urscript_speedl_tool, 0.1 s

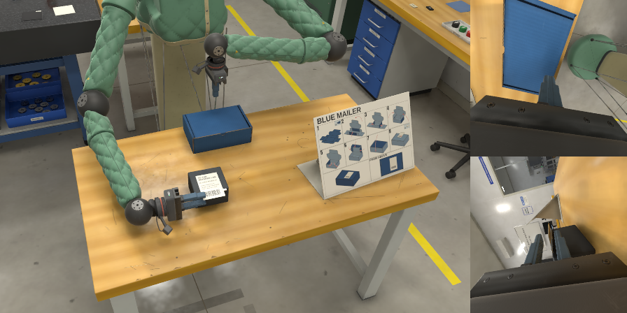R -68 1101 966, 95 -1 30, 1 100 0, 24. L -39 999 1427, 0 100 -1, -38 1 93, 0. Base. Camera 1177, 3 68 73, 100 -4 0

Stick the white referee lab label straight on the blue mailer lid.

speedl(in_tool([-0.003, 0.001, 0.005, 0.00, 0.00, 0.00]), a=5) # right
rq_move(200) # right
speedl(in_tool([0.003, 0.004, -0.002, 0.00, 0.00, 0.00]), a=5) # left
rq_move(255) # left
set_base([0.000, 0.000, 0.00])
